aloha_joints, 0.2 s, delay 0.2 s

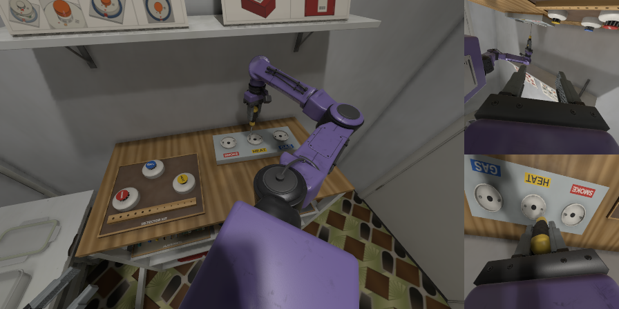R joints 81 114 107 92 -45 -120 51, 284 -667 211, 0 0 -100, 50 87 0, 30. L joints 80 73 76 122 14 -47 -103, 396 81 194, 0 -100 -6, 100 0 -1, 60. Torso joints 804. Base. Head -62 49. Camera 86 -68 647, 30 -58 -76, -89 -46 0
[1.389, 1.282, 1.319, 2.124, 0.248, -0.828, -1.796, 0.64, 1.406, 1.982, 1.859, 1.610, -0.782, -2.102, 0.884, 0.32, 0.804, 0.000, 0.000, 0.000, -1.091, 0.856]

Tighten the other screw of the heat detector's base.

[1.390, 1.280, 1.319, 2.123, 0.247, -0.826, -1.795, 0.64, 1.205, 1.999, 1.967, 1.605, -0.757, -1.996, 1.782, 0.22, 0.804, 0.000, 0.000, 0.000, -1.090, 0.856]
